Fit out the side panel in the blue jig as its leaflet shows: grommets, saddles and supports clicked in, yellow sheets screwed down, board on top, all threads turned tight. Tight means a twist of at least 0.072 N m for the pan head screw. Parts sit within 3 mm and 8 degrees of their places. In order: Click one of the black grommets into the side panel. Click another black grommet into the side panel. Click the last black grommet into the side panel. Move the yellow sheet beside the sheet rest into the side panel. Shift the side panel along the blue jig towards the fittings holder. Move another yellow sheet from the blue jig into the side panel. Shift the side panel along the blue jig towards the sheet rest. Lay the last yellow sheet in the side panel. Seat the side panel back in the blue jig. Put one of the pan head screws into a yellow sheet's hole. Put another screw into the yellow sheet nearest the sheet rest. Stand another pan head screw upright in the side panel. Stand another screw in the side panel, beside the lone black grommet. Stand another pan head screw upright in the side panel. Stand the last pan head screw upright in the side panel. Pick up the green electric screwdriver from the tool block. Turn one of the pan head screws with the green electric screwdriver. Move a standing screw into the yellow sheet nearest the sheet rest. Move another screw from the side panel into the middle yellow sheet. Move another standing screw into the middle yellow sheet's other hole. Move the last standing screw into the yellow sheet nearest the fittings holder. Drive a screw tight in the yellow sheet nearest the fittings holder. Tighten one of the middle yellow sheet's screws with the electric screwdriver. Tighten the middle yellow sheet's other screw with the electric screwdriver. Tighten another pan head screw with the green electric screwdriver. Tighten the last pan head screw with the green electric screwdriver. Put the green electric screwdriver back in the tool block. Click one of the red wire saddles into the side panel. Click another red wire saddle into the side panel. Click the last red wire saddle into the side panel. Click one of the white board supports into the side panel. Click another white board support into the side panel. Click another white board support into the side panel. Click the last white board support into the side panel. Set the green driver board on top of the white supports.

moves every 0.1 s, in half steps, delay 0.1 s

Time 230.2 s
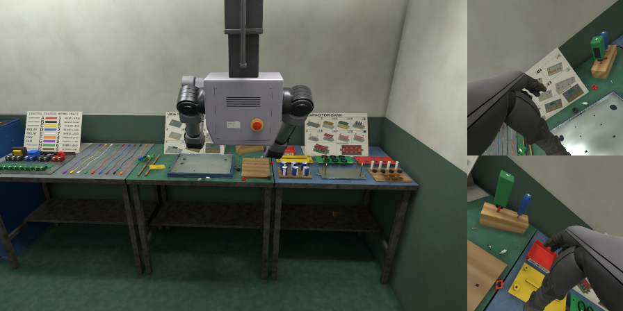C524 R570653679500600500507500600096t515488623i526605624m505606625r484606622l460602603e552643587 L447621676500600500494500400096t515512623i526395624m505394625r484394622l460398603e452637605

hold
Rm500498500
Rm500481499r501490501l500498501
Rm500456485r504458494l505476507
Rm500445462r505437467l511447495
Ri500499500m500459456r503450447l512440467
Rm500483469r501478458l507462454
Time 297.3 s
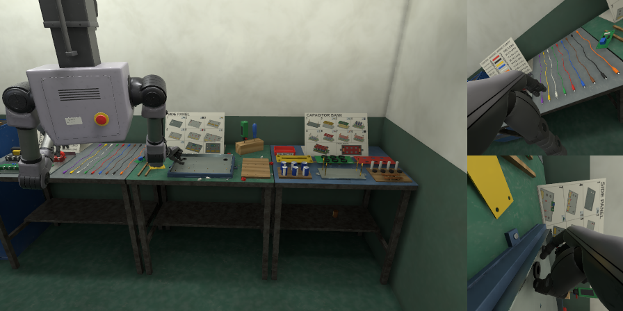C524 R419697672565572524481486597022t514521624i523573626m505544571r489540563l473538557e411637564 L274651608500600500519500402096t515512623i526395624m505394625r484394622l460398603e297643516

hold
Rr500500501
R501498496t501502501i500497500
R501488496499502504500t501503501i500495500
R502482499499506512500t500504500
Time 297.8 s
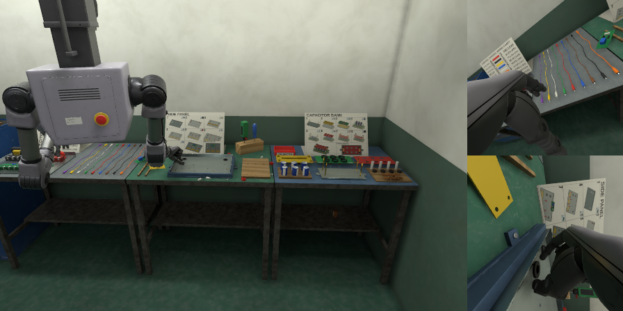C524 R419697672565572523481486597023t515520624i523571626m505543574r489540566l473538559e410637564 L274651608500600500519500402096t515512623i526395624m505394625r484394622l460398603e297643516

R503482503498510522500t499505500i499495500
R503488503496512530500t499505500i499495500
R504494501496514532500i500495500
R506494502498514532500t500504500i499495500
R506496502498514531500t500505500i499495500
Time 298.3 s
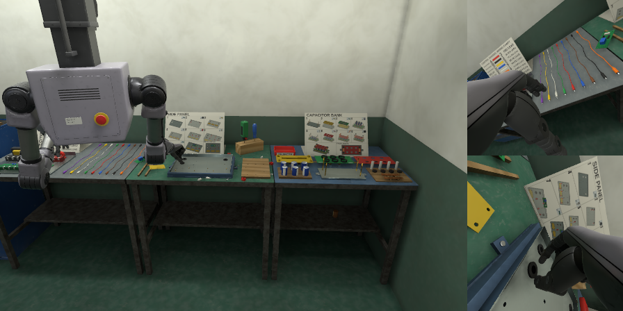C524 R419694672547587515495486599011t515527624i522562626m505543574r489540566l473538559e410638563 L274651608500600500519500402096t515512623i526395624m505394625r484394622l460398603e297643516

R506498502496514530500t500505500i499495500
R506498502496512532500t500505500i499494500
R508496502498512532500t500505500i499494500
R508498500498514532500t500505500i499494500
R506500500496514532500t500505500i499495499
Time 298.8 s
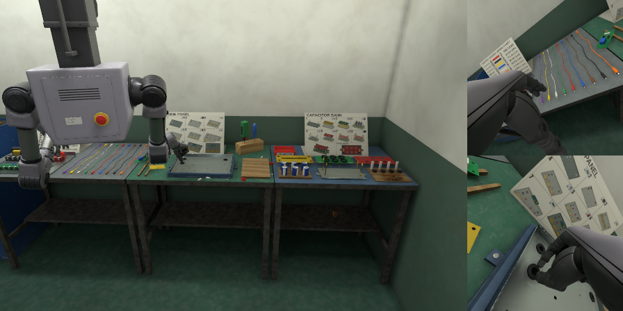C524 R420694672519598509511489599000t515534624i521554626m505543574r489540566l473538559e414638564 L274651608500600500519500402096t515512623i526395624m505394625r484394622l460398603e297643516

R506500500496512530500t500505500
R504502501498510524500t500505500
R502514499499506512500t500505500
R501520498499502504500t501505499i500495499
R499520496499500502500t501510496i499489496m500500498r500500497l500500498
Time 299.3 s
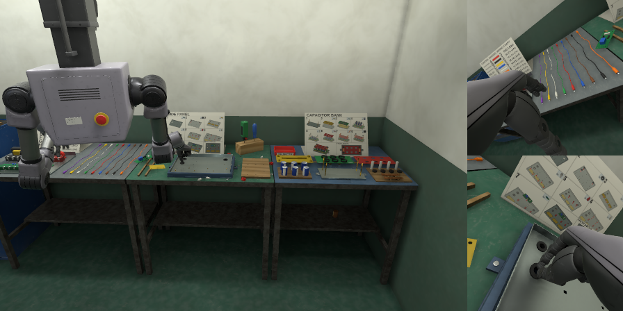C524 R420696671499600506522495597000t515540625i521551626m505543574r489540566l473538559e418638564 L274651608500600500519500402096t515512623i526395624m505394625r484394622l460398603e297643516

R500520494t502516493i498482492m500500497
R500526492t503518493i499483492m500500497r500500497l500500497
R503532490m500500497r500500497
R503540488t504517493i499486493m500500497r500500497l500500498
R504542486i499487493m500500497r500500497l500500498
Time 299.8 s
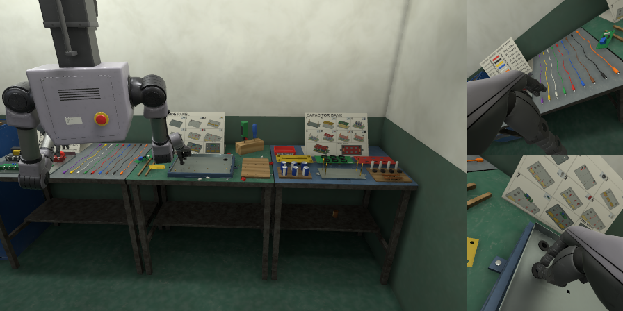C524 R420697671498600506522494597000t513540624i520547624m505543570r489540562l473538556e419638564 L274651608500600500519500402096t515512623i526395624m505394625r484394622l460398603e297643516

R504542486t503517493m500500497r500500497l500500498
Rt503516494i499488494m500500497r500501497l500501498
Rt503515494m500500497l500501498
R505534489i499489494m500500497r500501498l500501498
R506522493t503514494m500501498r500501498l500501498
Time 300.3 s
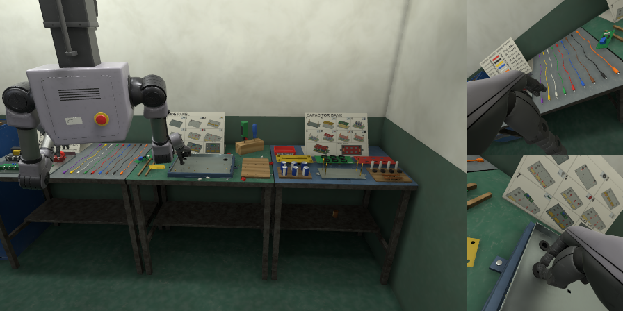C524 R419697671498600506521494598000t512541623i520547624m505543565r488541558l473538553e419638564 L274651608500600500519500402096t515512623i526395624m505394625r484394622l460398603e297643516

R505508497t503511495i499492495m500501500r500501500l500500499
R506492502t502501498i500502500m500500504r500499504l500499503
R505476503t501490501i501514502m500500506r500500507l500500506
R501458504t501486502i502517503m500500506r500500507l500499506
R498464501m500500506r500499506l500499505
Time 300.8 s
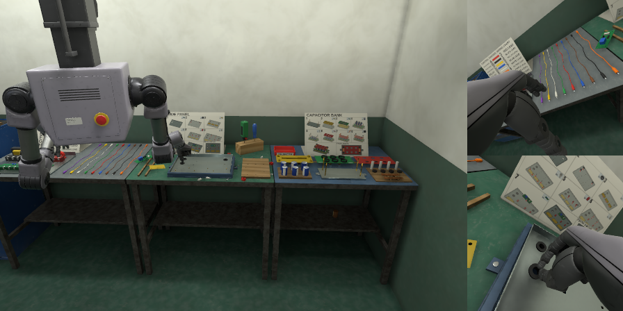C524 R420695671499600505522495598000t513540622i521551624m505544567r488541560l473538555e419638565 L275651608500600500519500402096t515512623i526395624m505394625r484394622l460398603e297643517

Rt500495501i500505500m500500505
R501498498t501499500
Rt501501500
Ri500499500
Rt501500501i500501501
Rt500491503i501512503
Rt500476502i502527502
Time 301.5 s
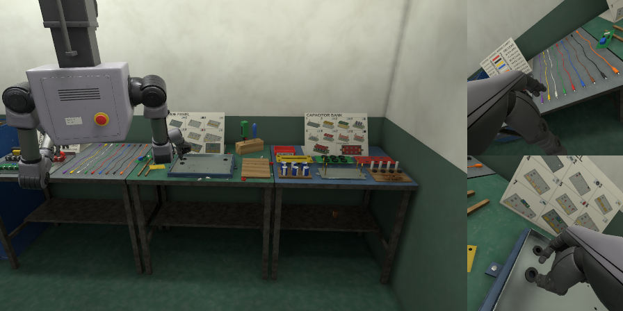C524 R420690671499600506521495598009t514529624i522564626m505544574r489540566l473537559e419638564 L274651608500600500519500402096t515512623i526395624m505394625r484394622l460398603e297643516

Rt500465499i503535498
Rt501468497i503528496
hold
hold
hold
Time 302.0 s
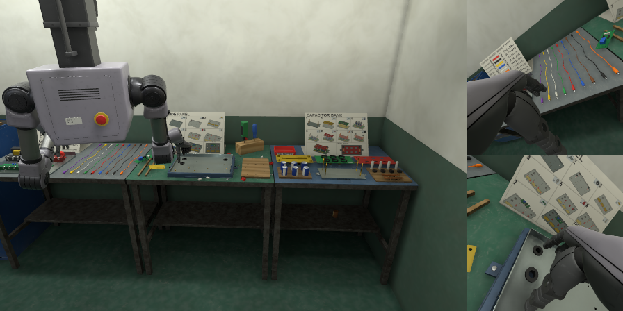C524 R420690671499600506522495598069t515490624i526604625m505544574r489540566l473537559e419638564 L274651608500600500519500402096t515512623i526395624m505394625r484394622l460398603e297643516

hold
hold
R463486499501484502500t500508501i500497501
R424474499501468504500t500511501i499494501
R412482498500464506500t500513501i499491501
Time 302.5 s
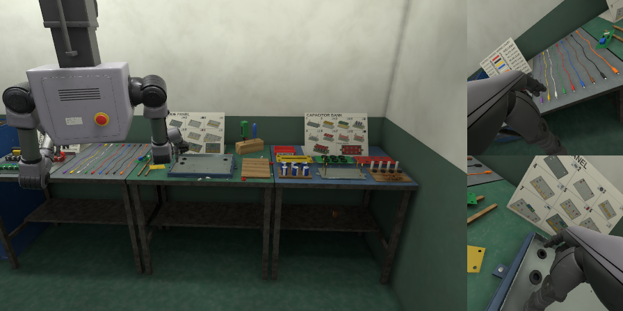C524 R414688671497600506513494599066t515492624i526603625m505544574r489540566l473537559e417638563 L275651608500600500519500402096t515512623i526395624m505394625r484394622l460398603e297643516

R414496498502462507500t500511497i499490500
R416512499503462505500t500511492i499490498
R416526499502464507500t500508491i499490493
R435540497500472506500t500504493i499490489
R461546498501482504500t500503494i500496493
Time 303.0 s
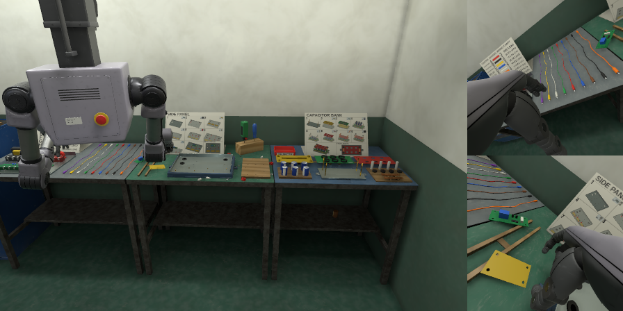C524 R390691671490599505479493598039t515510616i524585621m505544574r489540566l473537559e409636565 L274651608500600500519500402096t515512623i526395624m505394625r484394622l460398603e297643516

R484530500i500497494
Rt500504499i500498500m500500499r500500499
R500500500500500500500t500500499i500499499m500499500r500500499
Ri500500499r500500501
R499504498i500500498r500500501
R485514494499500504500
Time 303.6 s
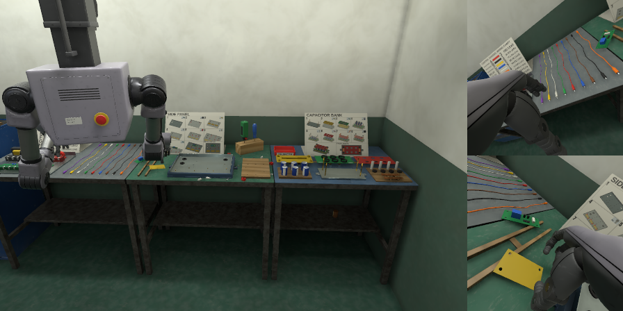C524 R387696671489599505474492596033t515513612i524580614m505543574r489540566l473537559e407635566 L274651608500600500519500402096t515512623i526395624m505394625r484394622l460398603e297643516

R471526490497498505500
R473530493497498505500
R479530494
R488530497499500502500
R497528497
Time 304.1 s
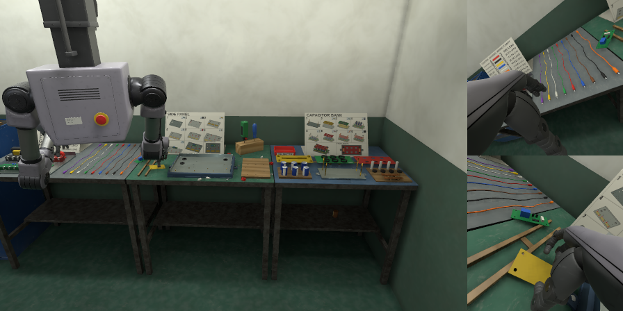C524 R381702669485599503473493596034t515513611i524580613m505543574r489540566l473537559e405634568 L274651608500600500519500402096t515512623i526395624m505394625r484394622l460398603e297643516

R502524499
R502518499
hold
Rt500500501
R501506498t500505498i500497496
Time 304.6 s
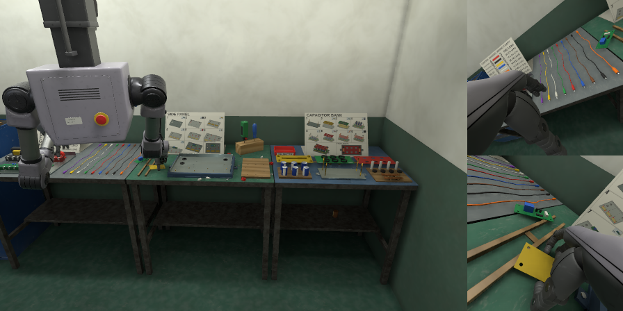C524 R381707668485599503473493596034t516513611i524580613m505543574r489540566l473537559e405633569 L274651608500600500519500402096t515512623i526395624m505394625r484394622l460398603e297643516

Rt500506498i500495496
R500506500i500495497
Rt500500501i500499501
Rt500503500i500496500m500500498r500500498l500500499
Rt500506500i500494499m500500497r500500497l500500497
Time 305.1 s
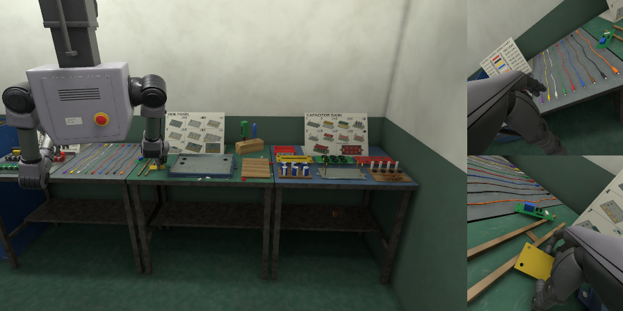C524 R381708668485599503473493596030t516515609i524578611m505543574r489540566l473537559e405633569 L274651608500600500519500402096t515512623i526395624m505394625r484394622l460398603e297643516

Rt500507500i499493499m500500497r500500497
Rt500507499i499494498m500500497r500500497l500500497
Rm500500497r500500497l500500498
Rm500500497r500500497l500500498
Rm500500497r500500497l500500498
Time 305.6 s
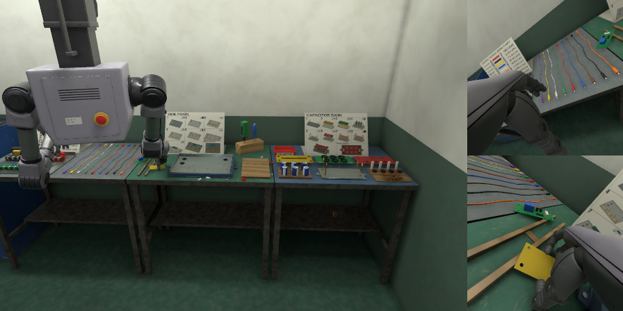C524 R381708668485599503473493596029t515516609i524576610m505543569r489540561l473537555e405633569 L274651608500600500519500402096t515512623i526395624m505394625r484394622l460398603e297643516

R501498498
R501488498m500500497r500501497l500501498
R500476500t501507499i500493498m500500497l500501498
R500462500t501508499i500492498r500501498
R500464500m500501498r500501499l500501499
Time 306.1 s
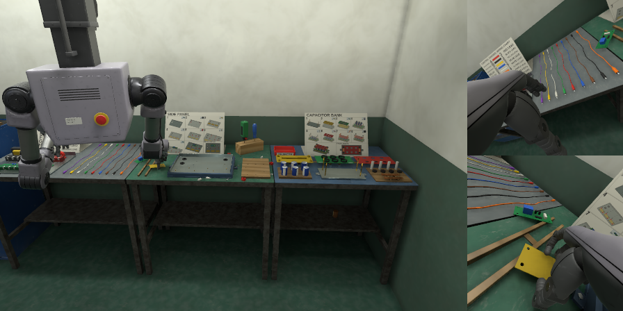C524 R381704668485599503473493596026t515518608i523575610m505543565r488541557l473538552e405634568 L274651608500600500519500402096t515512623i526395624m505394625r484394622l460398603e297643516

R500482500t500507499i499494498r500501499
Rt500505499i500497499m500501499r500501499l500501499
Rt499496501i500501502m500500511r500498510l500499508
Rt500498501i500498502m500499511
Rt500501501i500497502
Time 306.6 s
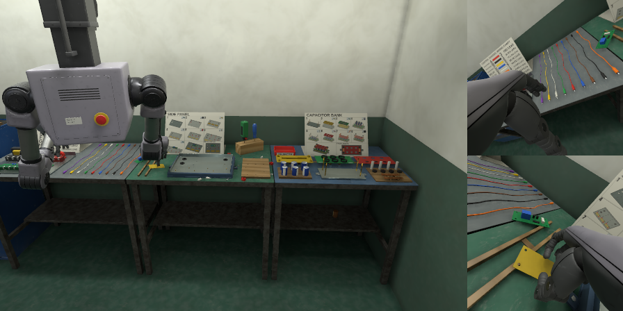C524 R381700668485599503473493596016t516525608i523568609m505543569r489540561l473538556e405635566 L274651608500600500519500402096t515512623i526395624m505394625r484394622l460398603e297643516

Ri500496500l500500502
Rt500505500i500495500
Ri500495500
Ri500495500
Rt500502500i500495500
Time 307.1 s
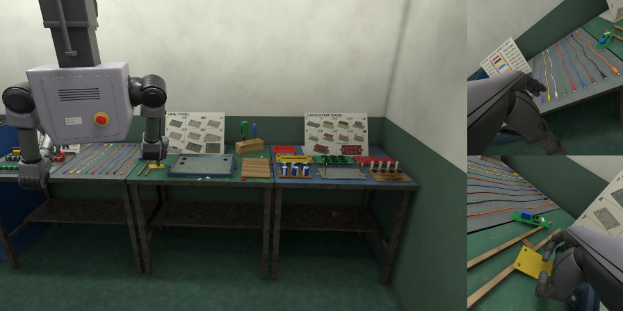C524 R381700668485599503473493596008t516529609i522561610m505543574r489540566l473538560e405635566 L274651608500600500519500402096t515512623i526395624m505394625r484394622l460398603e297643516

Rt500499500i500503500
R506494502t500495500i501509500
R513488505t499491501i501512500
R517486506t499490501i501512500
R519486507t500489502i501511501
